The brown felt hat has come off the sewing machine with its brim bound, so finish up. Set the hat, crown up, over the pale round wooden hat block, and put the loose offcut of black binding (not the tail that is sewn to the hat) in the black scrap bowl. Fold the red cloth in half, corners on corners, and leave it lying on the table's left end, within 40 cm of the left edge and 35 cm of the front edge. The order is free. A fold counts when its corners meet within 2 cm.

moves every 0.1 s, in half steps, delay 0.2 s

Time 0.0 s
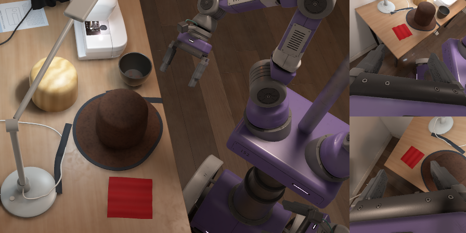C556 R554803477466566434422519559094e635725497 L614794368437560548560499580094e699734392

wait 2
R496504496499498501500
R490508490497496500500
R485514484496494501500
R478518480494492503500
R473526473493490501500
R469532466493488501500
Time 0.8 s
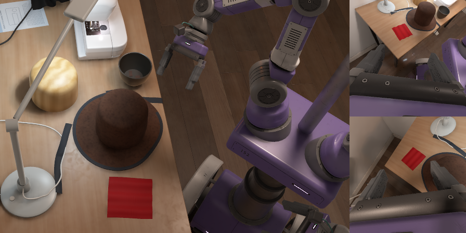C556 R551805474467565431420519556094e631724498 L614794368437560548560499580094e699734392

R465542459494486503500
R465550453496486504500
R468558447496484504500
R471566442499484504500
R477576439501484504500
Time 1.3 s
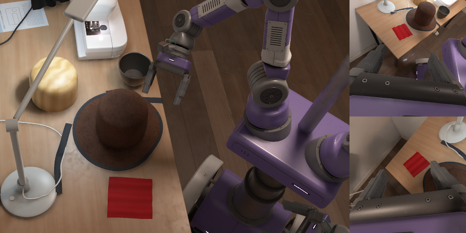C556 R543816464475560424413520545094e612726502 L614794368437560548560499580094e699734392

R484584435506484503500
R492590435508482503500e406538452
R498592438511480506500e413540437
R505594439515478507500e423542427
R512594446515480507500e436546426
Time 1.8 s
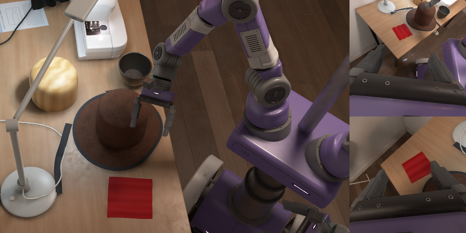C556 R538837447486562423406516530094e585734495 L614794368437560548560499580094e699734392

R520590452515480507500e447546423
R523586461518480507500e458544423
R523578466518480507500e470540426
R523570472517480509500e478538432
R521558479514482509500e486534440
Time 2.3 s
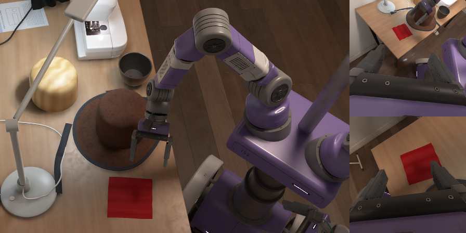C556 R542861434496573432401507513094e568746475 L614794368437560548560499580094e699734392

R520546486513484507500e492528449
R516536490510488504500e496522462
R509524494506492503500e497514475
R506514497504496501500
hold
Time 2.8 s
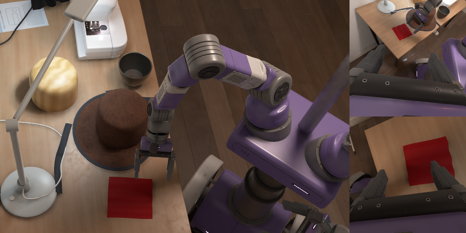C556 R547875429501580440400501499094e564755460 L614794368437560548560499580094e699734392

hold
hold
R500516489500500500460
R502532479500500500460
R503546469500502500460
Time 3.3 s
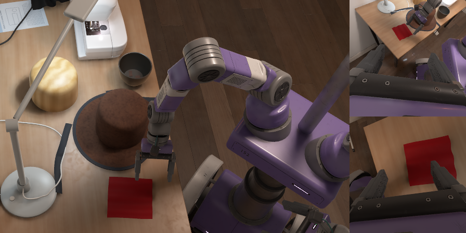C556 R547876429501581441400500498094e564756458 L614794368437560548560499580094e699734392

R502552465
R503554466500500500460
R503552475500500500464
R502544484
R499536493
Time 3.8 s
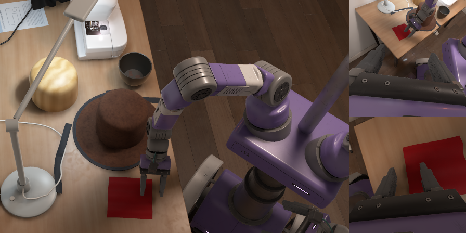C556 R548889421502581441400500498044e560766450 L614794368437560548560499580094e699734392

R499528499
R500520500
R501516501
hold
hold
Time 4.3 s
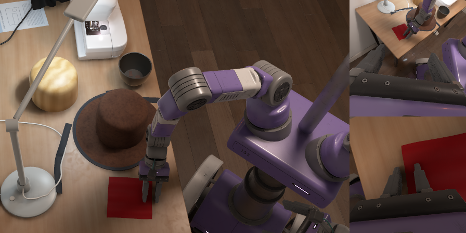C556 R548895419501580441400499498030e558774447 L615794369436560548560499580094e699734392

R501512501503500497471
R501508501
hold
hold
R506508503
hold
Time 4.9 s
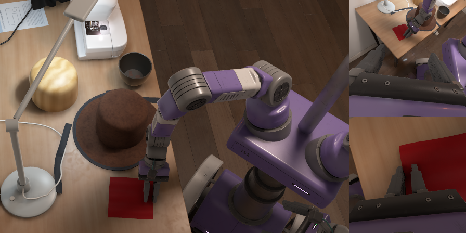C556 R547895419500581441400499498012e558774447 L614794368437560548560499580094e699734392

hold
R503508503501500499500
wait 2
R500488503500500492500
R493470501496500484500
R479460498493500476500
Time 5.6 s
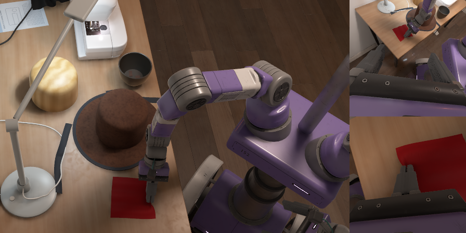C556 R547895419500580440400499498002e558774447 L614794368437560548560499580094e699734392

R469462500496500470500
R463466500497502469500
R460472500499502467500
R458480500496502467500
R455486502496502470500
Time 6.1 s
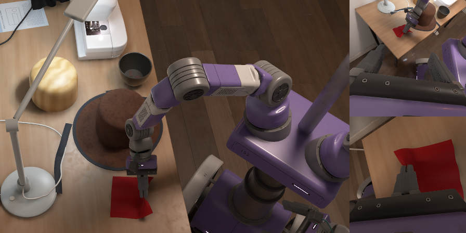C556 R540886419519576437403523499002e556771453 L614794368437560548560499580094e699734392

R452498502493504476500
R452506500492506483500
R453516498494504489500
R456524498497502494500
R459530498
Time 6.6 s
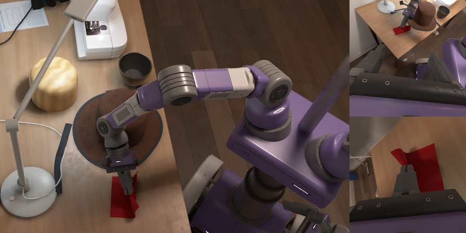C556 R528884420533566433410544499002e551782456 L614794368437560548560499580094e699734392

R459532498
R467530498
R479524498
R489512500
hold
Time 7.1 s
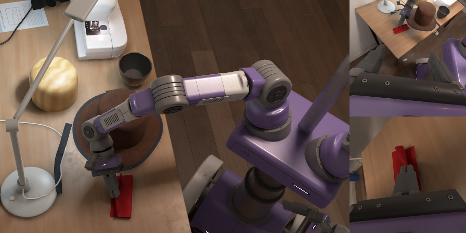C556 R518892419534565432411546499002e548797458 L614794368437560548560499580094e699734392

R500500500
hold
R500500500500500500520
hold
hold
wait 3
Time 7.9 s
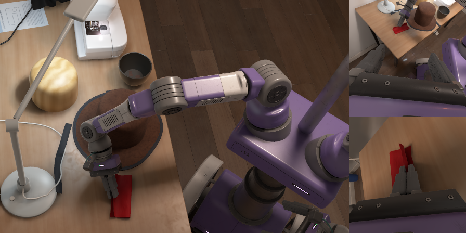C556 R517893419534565432411545499013e548799458 L614794368437560548560499580094e699734392

hold
R492494500
R486488500
R486482500
R489478500
R489476500
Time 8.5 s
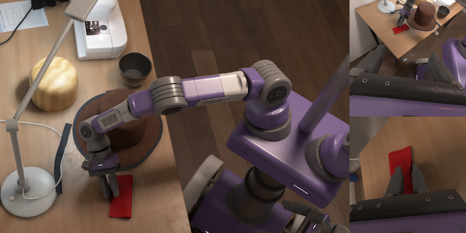C556 R516892419534565432411545499022e547799458 L614794368437560548560499580094e699734392

R489476500500502500500e503488494
R484470504503514503500
R482462507506526506500
R479456513508532509500
R479456515510534507500
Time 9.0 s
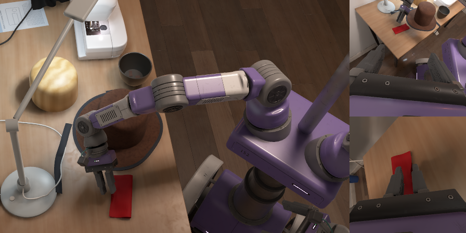C556 R512885420531566432411545503022e548794458 L614794368437560548560499580094e699734392

R476456515510534507500
R476456515510534507500
R476456515510534507500
R477456517510536507500
R476462518508536509500
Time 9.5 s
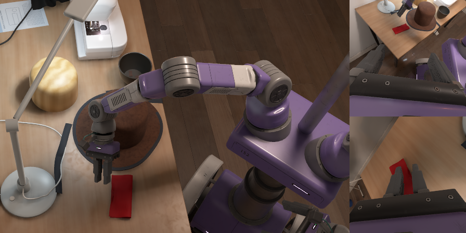C556 R506873424504573432414537534022e553774459 L614794368437560548560499580094e699734392

R474466520508534509500
R473474524510534507500
R470480527510534507500
R469486528510534507500e518476493
R469492528508534509500
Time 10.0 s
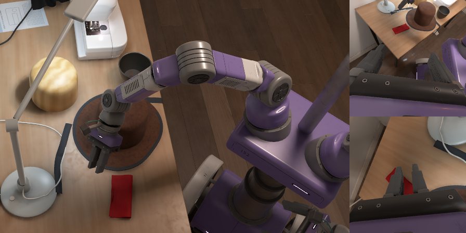C556 R500864429478578441427527563022e560760460 L614794368437560548560499580094e699734392

R467498532508534509500
R467504535510536507500
R466510536510536507500
R464516538510534507500
R464520541511534509500
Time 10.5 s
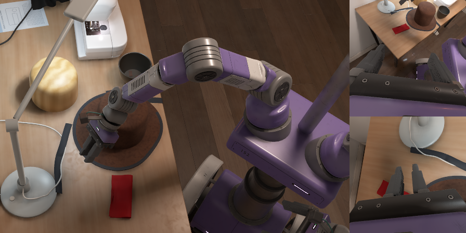C556 R491862437456580458450517585022e563756459 L614794368437560548560499580094e699734392

R463520542511534509500
R464520541508534509500
R464520541508536509500
R466520539508534509500
R469516536510530507500
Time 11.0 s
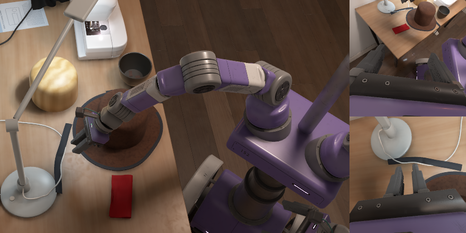C556 R482867448441579482478506597022e563762451 L614794368437560548560499580094e699734392

R481510524506518506500
R493502507501508501500
R500500500500502500500
hold
hold
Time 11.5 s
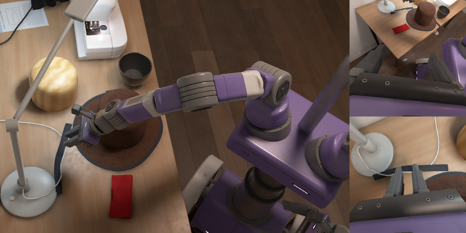C556 R476870455436577499499500600022e562770443 L614794368437560548560499580094e699734392

R490520498500500500512
R480540497
R472558497
R468564495
R469564494
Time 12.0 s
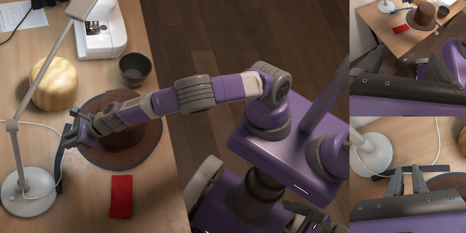C556 R474874455436577500500500600022e560774443 L614794368437560548560499580094e699734392

R473560495
R483554497
R490544498
R496532499
R500522500
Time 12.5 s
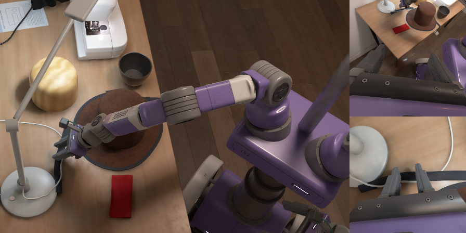C556 R467891454436577500500500600034e554790444 L614794368437560548560499580094e699734392

R500512500
hold
hold
R501508499501500499490
R501508499501500499490
R501508499499500499490
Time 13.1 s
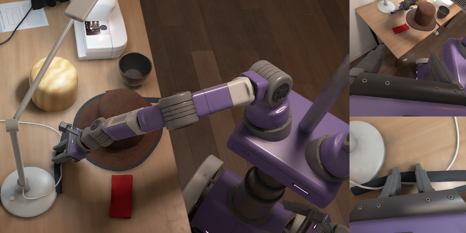C556 R466895454435576500500500600034e554795444 L614794368437560548560499580094e699734392

hold
R501508501501500499490
R501508501501500499490
R501508501501500499490
R501508501500500500493
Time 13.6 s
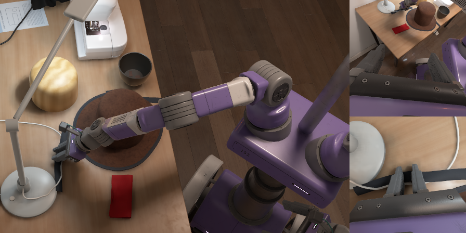C556 R466895454435576500500500600021e554795444 L614794368437560548560499580094e699734392

R501508501501500499494
R503508500500500497500
hold
hold
hold
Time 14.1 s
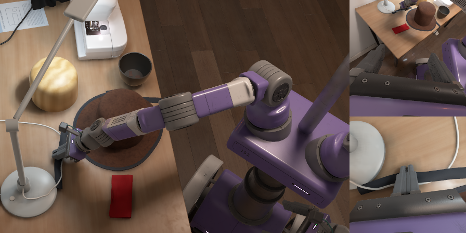C556 R466895454435576500500500600003e554795444 L614794368437560548560499580094e699734392

hold
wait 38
R503486511
R504462524
R504430538
R508414548
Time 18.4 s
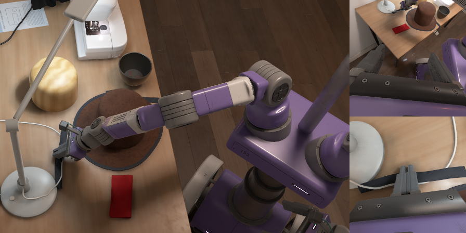C556 R466893456436577500500500600003e554794444 L614794368437560548560499580094e699734392

R509408555500498500500
R514410560500496497500
R516412562
R518412567500496497500
R523418570500496497500
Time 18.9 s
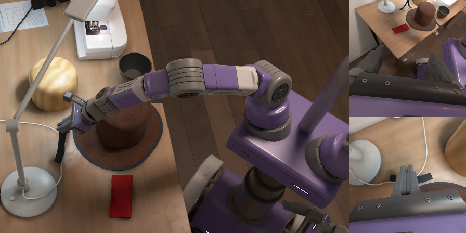C556 R469870469436577499498500600003e555772455 L614794368437560548560499580094e699734392

R527424577500496497500
R536436580500496497500e536438577
R543446587500496497500e539448565
R549458590500496497500
R550464591500496497500
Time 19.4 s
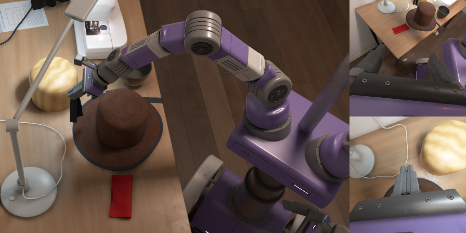C556 R477850489438578496494500600003e563751477 L614794368437560548560499580094e699734392

R553470591500496497500
R557472593
R560476590500496497500
R564480588501496496500
R570488586501496496500
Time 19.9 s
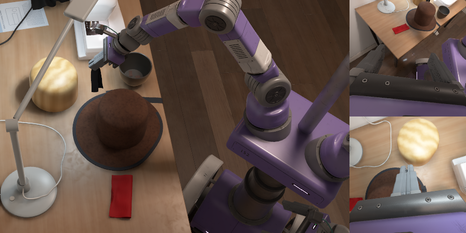C556 R492841513439579495492500600003e573742491 L614794368437560548560499580094e699734392

R574492581500496497500
R577498576
R573500571500498497500
R559500557500496497500
R543502541
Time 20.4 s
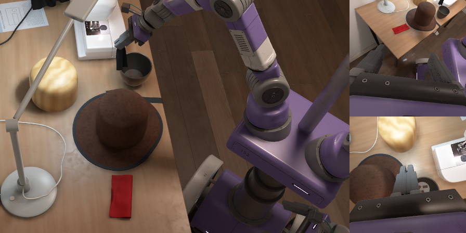C556 R511838534442581493488500599003e581738499 L614794368437560548560499580094e699734392

R524502521
hold
R500500500
hold
hold
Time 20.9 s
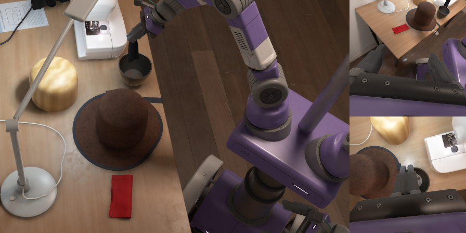C556 R519838542443581492487500599003e582738502 L614794368437560548560499580094e699734392

R500500500
hold
hold
hold
hold
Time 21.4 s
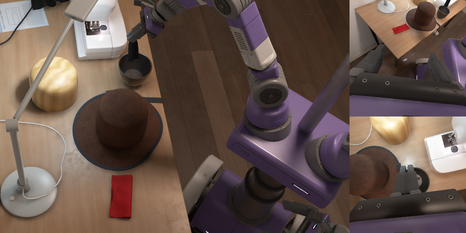C556 R519838542443582492487500599003e582738502 L614794368437560548560499580094e699734392

hold
hold
hold
hold
hold
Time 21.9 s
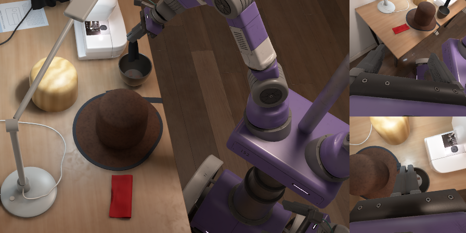C556 R519838542443582492487500599003e582738502 L614794368437560548560499580094e699734392

hold
hold
hold
hold
hold
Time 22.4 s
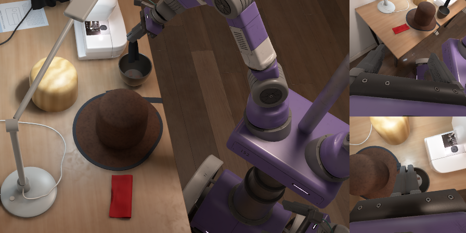C556 R519838542443582492487500599003e582738502 L614794368437560548560499580094e699734392

hold
hold
hold
hold
hold
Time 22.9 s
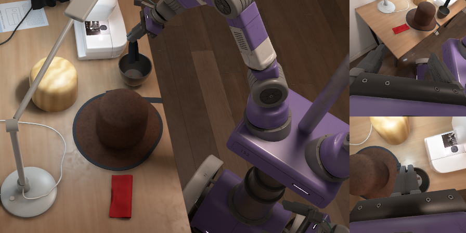C556 R519838542443582492487500599003e582738502 L614794368437560548560499580094e699734392

R501522504
R503546509500502500500
R504566510
R506574509500502500500
R511580506
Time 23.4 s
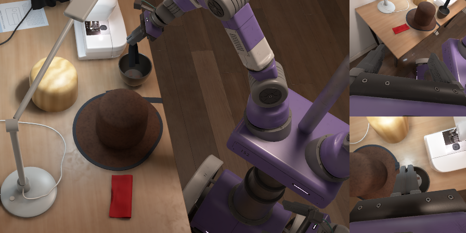C556 R520845543443582493487500599003e578741502 L614794368437560548560499580094e699734392

R516580504
R517580503
R517576503
R516568502
R513558502
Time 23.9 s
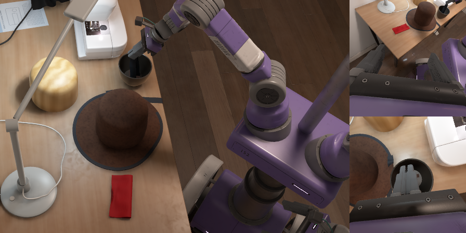C556 R523864544443582493488500599003e564755505 L614794368437560548560499580094e699734392

R511548503
R507536501
R504520501
hold
hold
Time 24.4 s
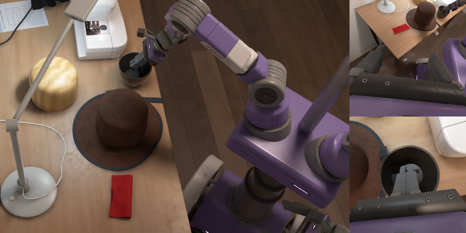C556 R526879545443582493488500599003e557767509 L614794368437560548560499580094e699734392

hold
hold
R500500500500500500539
hold
hold
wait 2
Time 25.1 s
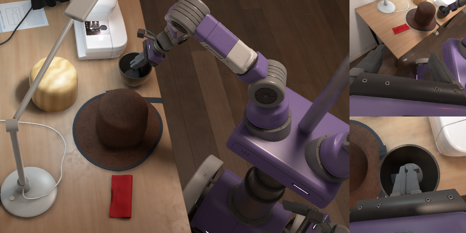C556 R526879545442582493488500599011e557768509 L614794368437560548560499580094e699734392

hold
hold
hold
R500488500
R500464500e511472489
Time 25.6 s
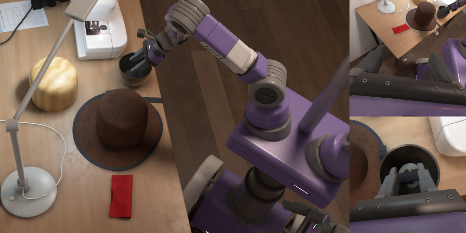C556 R526879545443582493488500599042e557768509 L614794368437560548560499580094e699734392

R501444496497502500500
R504436487493506499500
R509440480486510494500
R510454473477516491500
R512468469470520490500
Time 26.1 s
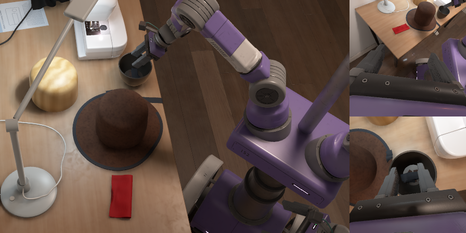C556 R527867543443582492491504600042e562759506 L614794368437560548560499580094e699734392

R512476466469520491500
R513480462469520491500
R515484458469520491500
R515488458470520490500
R516494456470520490500
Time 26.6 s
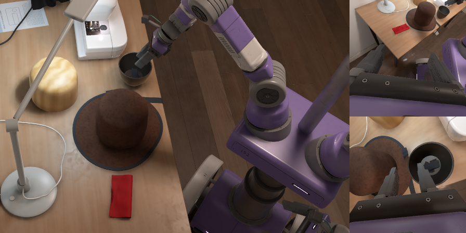C556 R530860534447582480510530595042e569750505 L614794368437560548560499580094e699734392

R516496456470522490500
R516498456470522490500
R515496455469520491500
R516496453469520491500
R516496456470520490500
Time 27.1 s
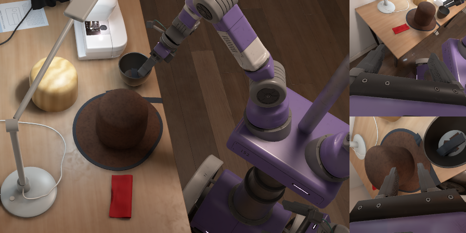C556 R534858522449580468531552579042e571747504 L614794368437560548560499580094e699734392

R516496456470520490500
R516496456470520490500
R515498458470520490500
R510498468477516494500
R504498484489508497500
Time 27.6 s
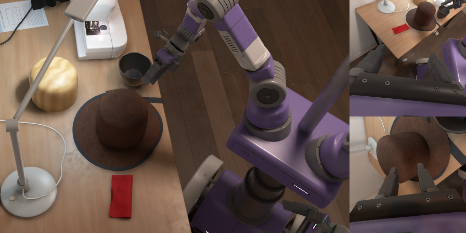C556 R538857510448573456549568555042e572746504 L614794368437560548560499580094e699734392

hold
R500500500
hold
R496508496500498500540
R487518487500500500540
R480526483500500500540
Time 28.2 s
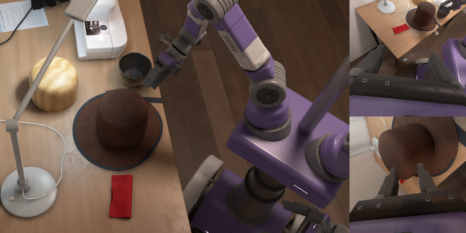C556 R539857507447571453553571547042e572747505 L614794368437560548560499580094e699734392

R479528481500500500540
R478530480501500501539
R478530480
R478528480500500500500
R479528481
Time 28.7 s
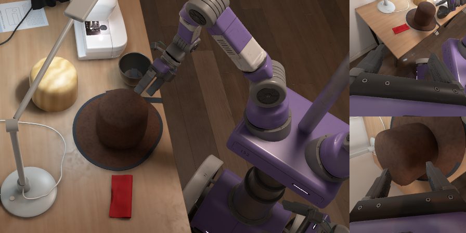C556 R534863503447571453553571547083e566752503 L614794368437560548560499580094e699734392

R480528480
R480526483
R482524484
R485522484
R487518487
